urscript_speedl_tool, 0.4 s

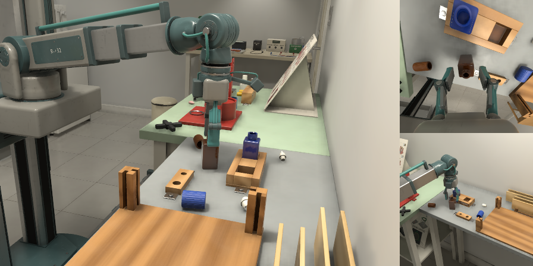R 38 268 759, 0 100 0, 9 0 -100, 54. Camera 345, 1 33 95, 100 -4 0

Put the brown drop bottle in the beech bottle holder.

speedl(in_tool([0.000, 0.000, 0.040, 0.00, 0.00, 0.00]), a=5)
rq_move(111)
